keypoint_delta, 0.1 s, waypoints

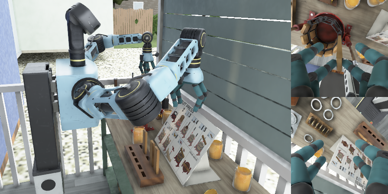R 152 307 789, 0 100 0, -84 0 54, 57, tips 19 -37 131, 19 37 132, -19 36 131, -19 -36 131. L 15 382 1488, 0 100 0, 58 0 -81, 57, tips 19 37 131, 19 -37 131, -19 -12 130, -19 12 130. Base. Camera 742, 1 34 94, 100 -2 0

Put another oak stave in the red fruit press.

R500500501495500500504500497t500500500i500500500m500500500r500500500 L500516501503499495498499502t500500500i500500500m500506498r500494498 B500499500
